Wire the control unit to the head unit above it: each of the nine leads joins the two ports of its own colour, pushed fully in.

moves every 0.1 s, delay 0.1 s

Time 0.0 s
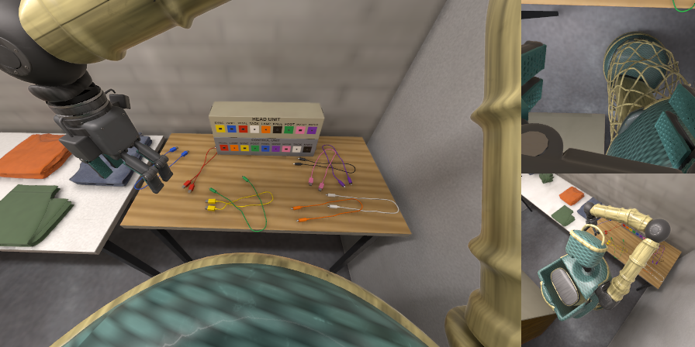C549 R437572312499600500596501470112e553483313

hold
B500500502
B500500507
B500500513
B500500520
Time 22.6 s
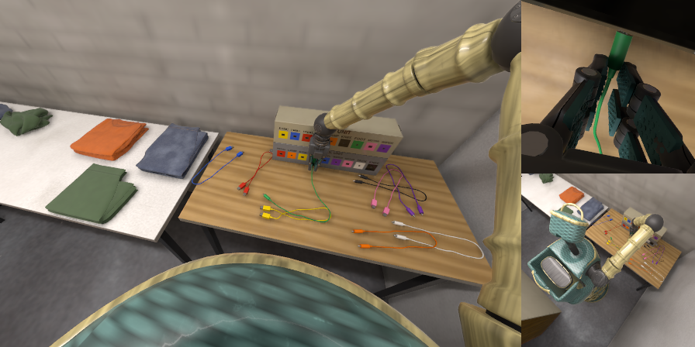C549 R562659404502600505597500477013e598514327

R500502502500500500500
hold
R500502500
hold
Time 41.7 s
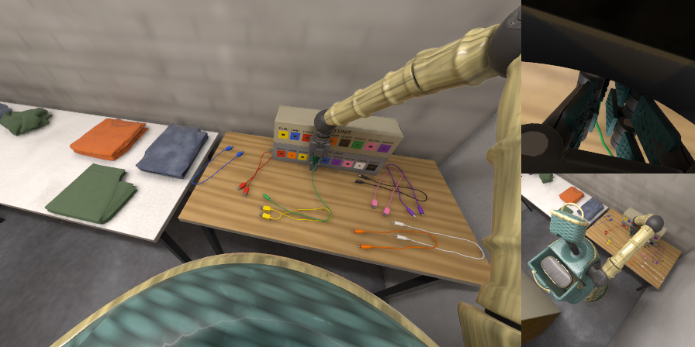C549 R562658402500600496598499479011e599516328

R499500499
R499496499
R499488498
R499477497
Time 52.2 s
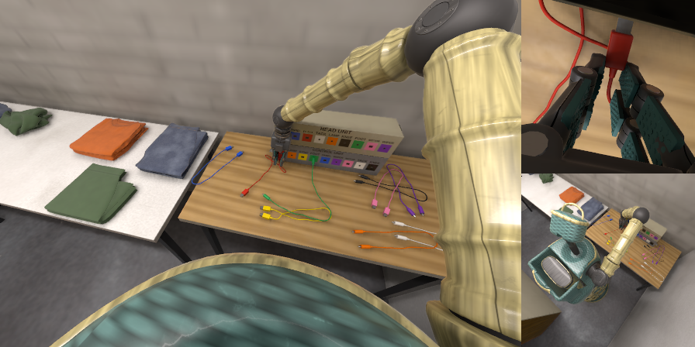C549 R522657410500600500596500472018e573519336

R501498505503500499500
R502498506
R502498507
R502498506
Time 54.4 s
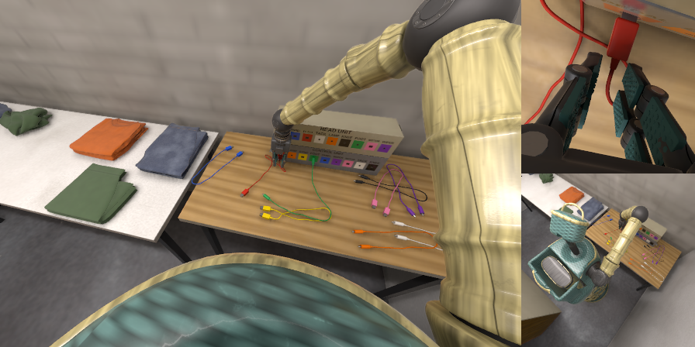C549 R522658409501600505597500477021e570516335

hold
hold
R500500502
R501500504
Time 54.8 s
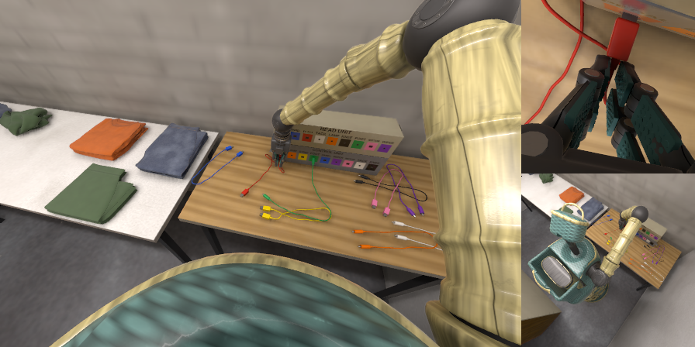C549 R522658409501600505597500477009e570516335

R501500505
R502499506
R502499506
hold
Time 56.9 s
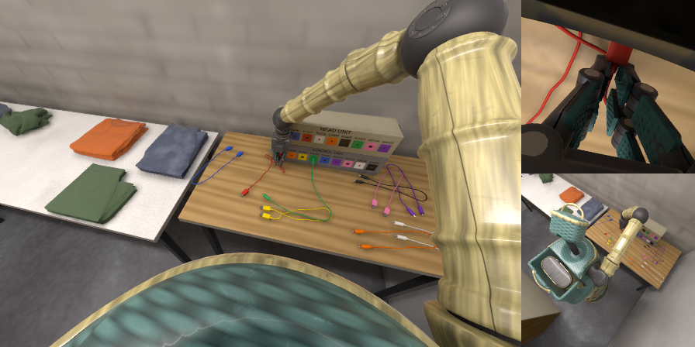C549 R522659411500600501597500477009e572520337

hold
R500500501501500500523
R500500500
hold
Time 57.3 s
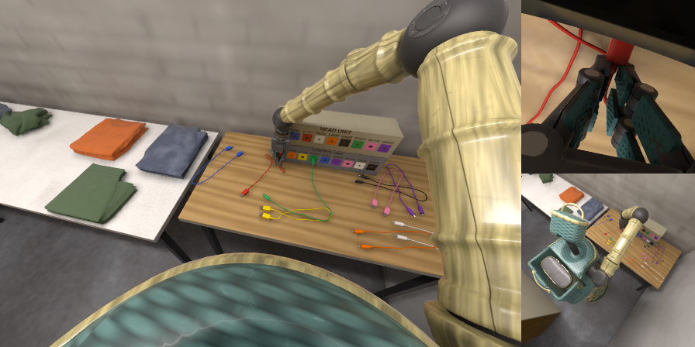C549 R522659411500600501597500477011e571520337

hold
R499497498
R499489495
R496481493
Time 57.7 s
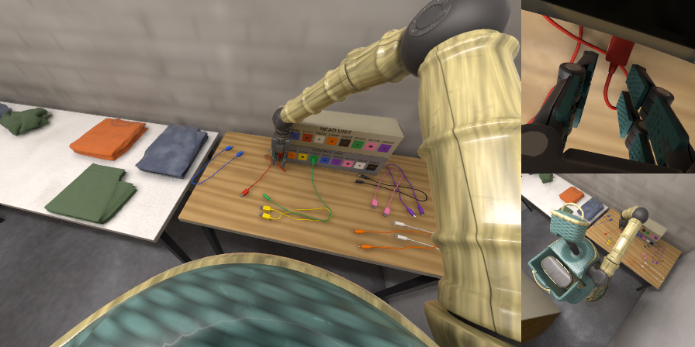C549 R522659411500600502597500477032e571519336

R482473490e494481491
R466469490500501500516e484480492
R450483495500505500500e465490498
R440501502501510499500e450504505
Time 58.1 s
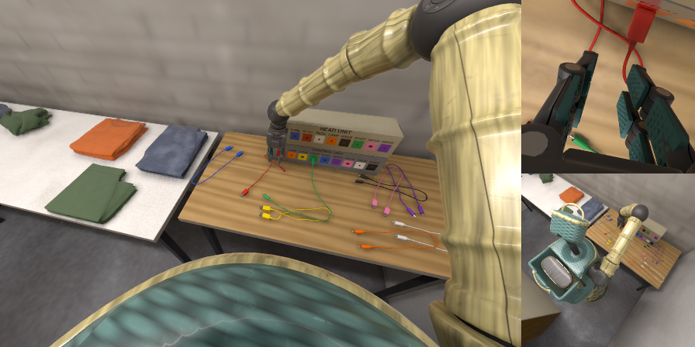C549 R514648407500600502597500477037e567511333

R437516507501515499500e443516509
R440519513502518499500e455528513
R450518524502518499500e478545520
R460516537503518500500e492557523
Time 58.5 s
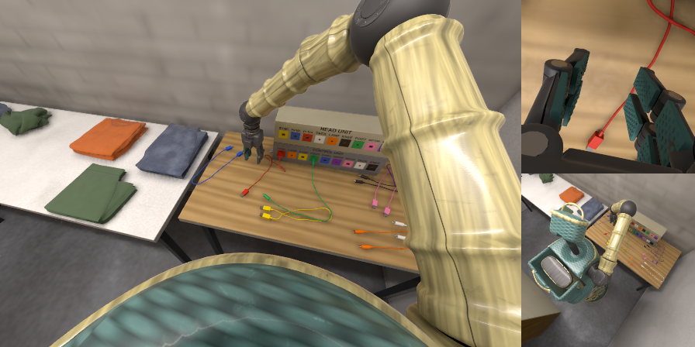C549 R489652409503600503590499457048e547517336

R465515543503518500500e490561521
R464513539502516499500e484563517
R469509526502510499500e485549511
R478507513502505500500e491531505
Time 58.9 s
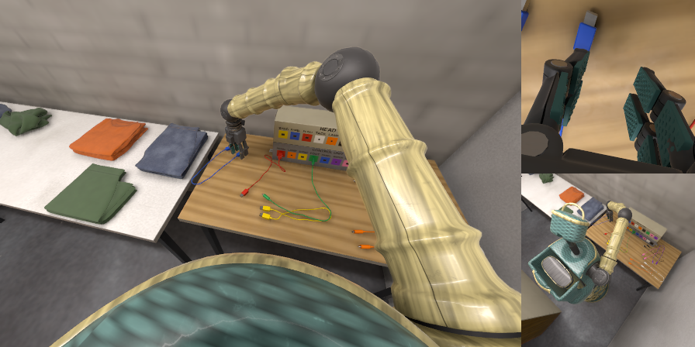C549 R471658426505600504576499435048e540543345

R490503506e497515502
hold
hold
hold
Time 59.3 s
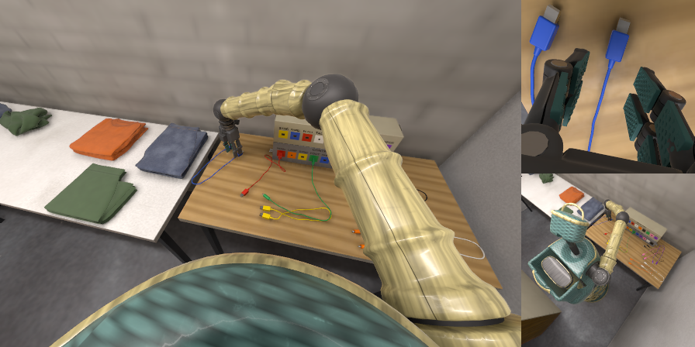C549 R466660429506600505573500432048e537552347

R501504500501500500480
R502509500e506509502
R502516499e508518504
R502521500e504519503
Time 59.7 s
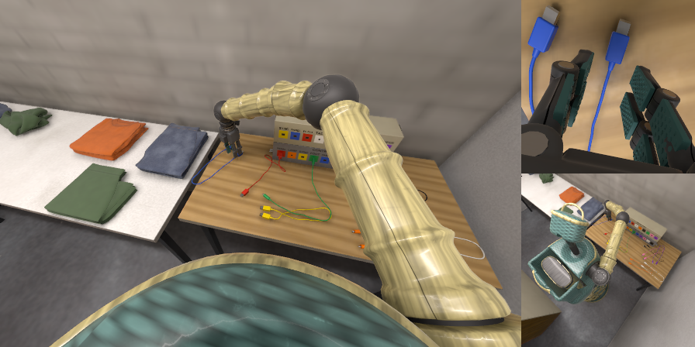C549 R466661429506600506573500432030e539553347

R501518500e500514502
R499512499
hold
R500501500
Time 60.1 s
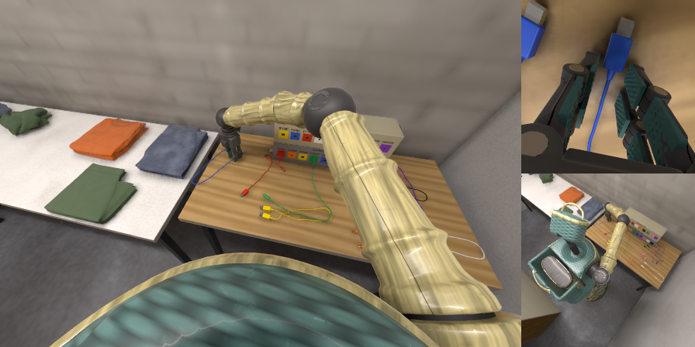C549 R467669429505600506573500432028e540560348

R500501500500500499472
hold
hold
R501501500
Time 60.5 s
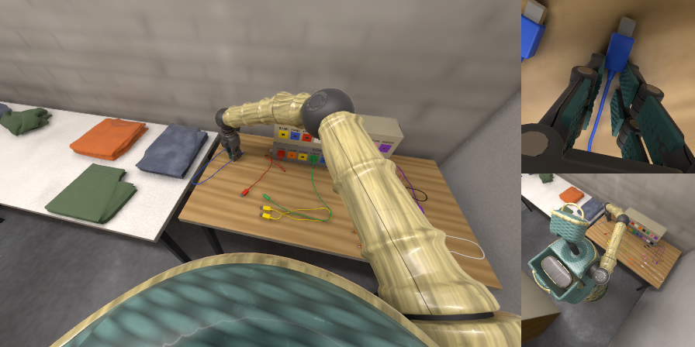C549 R466669429506600506573500432018e539560348

hold
hold
hold
R501493500
R501483500500499500500
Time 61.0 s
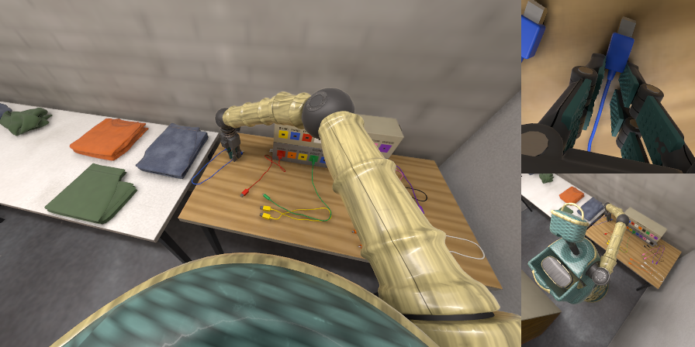C549 R466669429506600506573500432017e539560348

R501464500500497500500e508478498
R502449498500496500500e513468496
R509441495500494500500e520460494
R517441491499493500500e527456491
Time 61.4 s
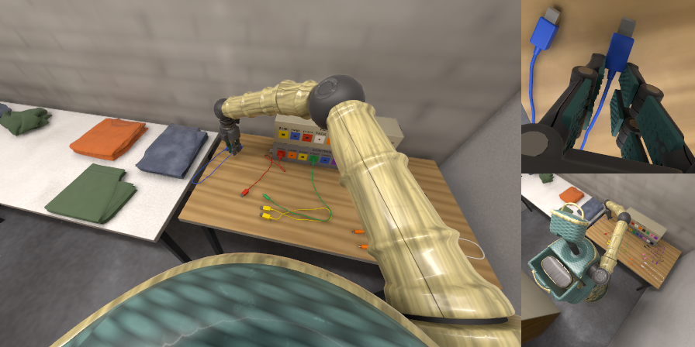C549 R467655429506600507576500435017e542550347

R529445486499493500500e538455489
R541453482499493500500e547457487
R551466477499493500500e555462484
R556477474499493500500e558468482
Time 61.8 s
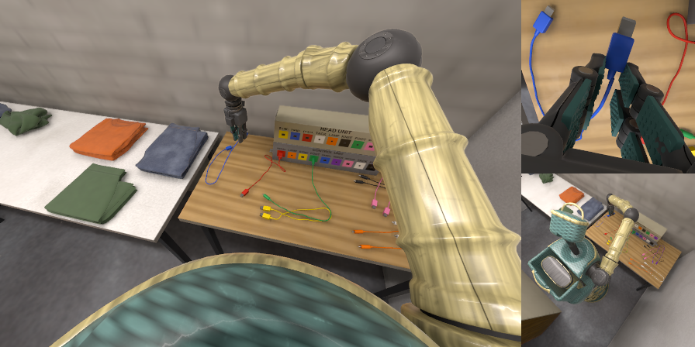C549 R479632423505600508582500443017e558530342

R558487472499493500500e559475481
R560494472499494500500e559480479
R561501471499494500500e557485478
R561505471499493500500e556490477
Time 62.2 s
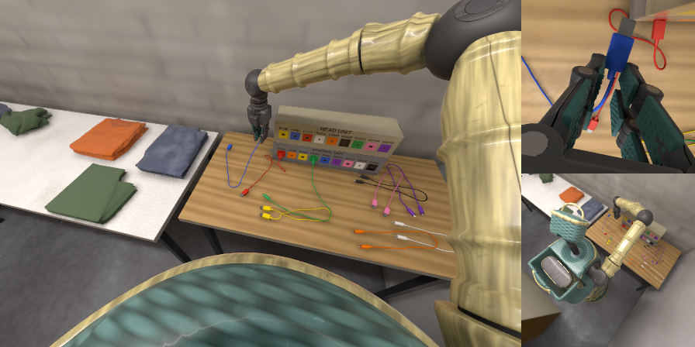C549 R503624412504599509588501452017e583518334

R561508472499493499500e555495476
R561511472499493499500e553498475
R561514473499493500500e551500474
R560515475499493500500e549503473
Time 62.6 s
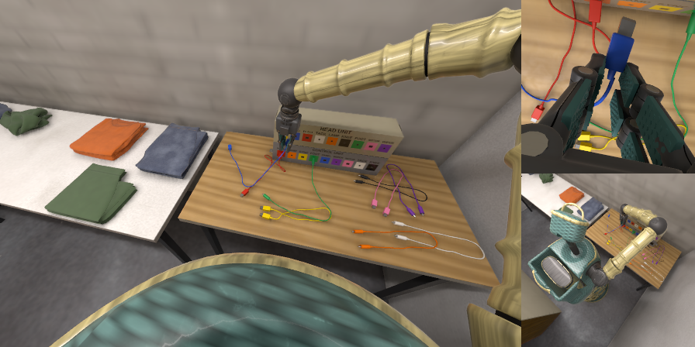C549 R530627400503599510592501461017e607515323

R560518478499493500500e547508473
R559522481499493499500e544512474
R556529487500493499500e539517479
R551536495500494500500e532522486
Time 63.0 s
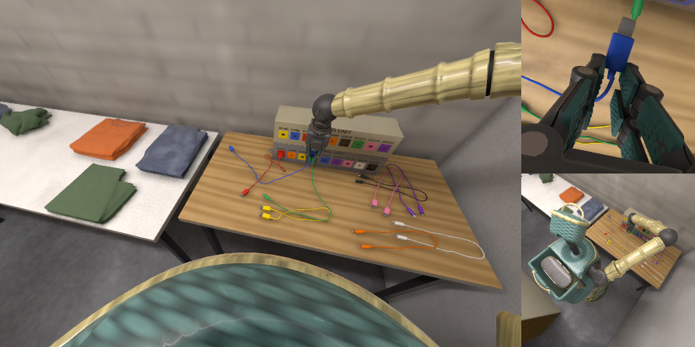C549 R556635390502600509596501472017e628518311

R538542506500496500500e518527499
R524543516500498499500e505528510
R512533516e497521513
R503520512e496514510
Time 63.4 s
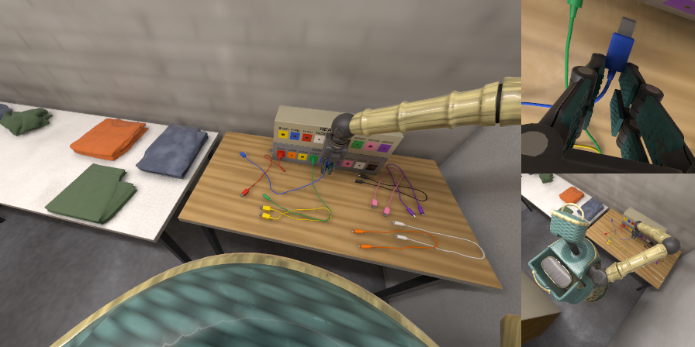C549 R573653392502600509598501478017e637529309

R500508506e497507506
Re499502502
hold
hold
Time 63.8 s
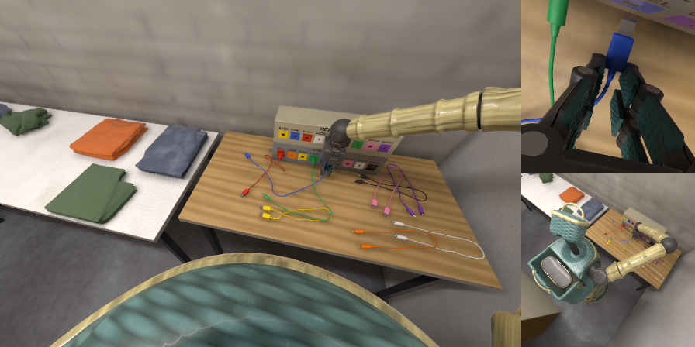C549 R575658395502600510598500478017e636533312

hold
hold
R499499502
R498498504
R498498505
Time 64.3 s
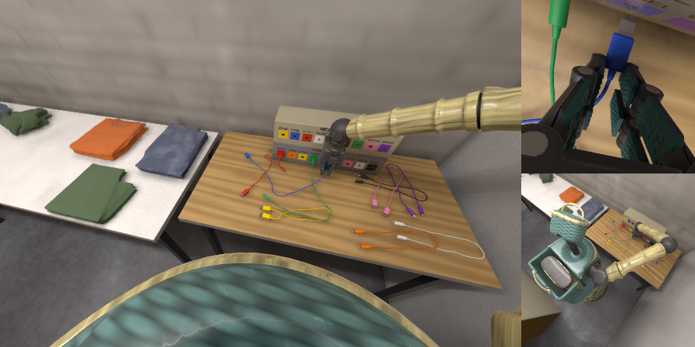C549 R574658396502600510598500478017e636533312

R499499505
R501499505
R501499505
R501500505
